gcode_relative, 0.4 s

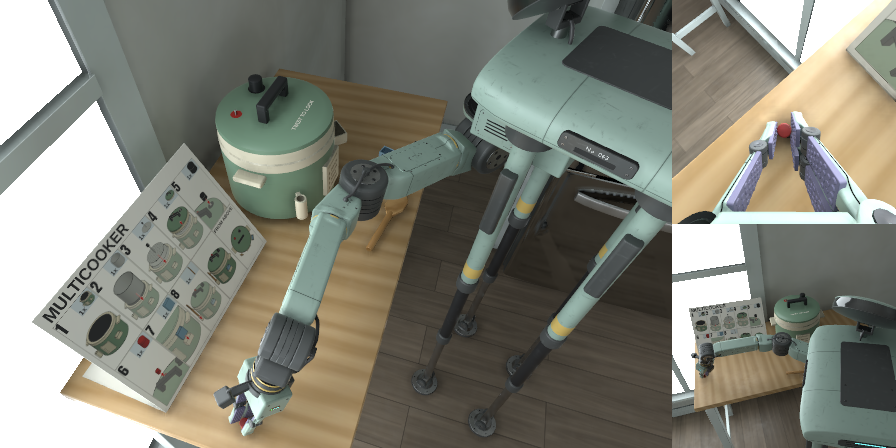R 209 776 29, 13 39 -91, 95 -33 0, 16. Base. Camera -75 853 911, 41 -46 -79, -74 -67 0

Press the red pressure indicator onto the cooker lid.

G91 G1 X2.3 Y-2.4 Z17.5 A0.0 B0.0 C-0.2 S0.5
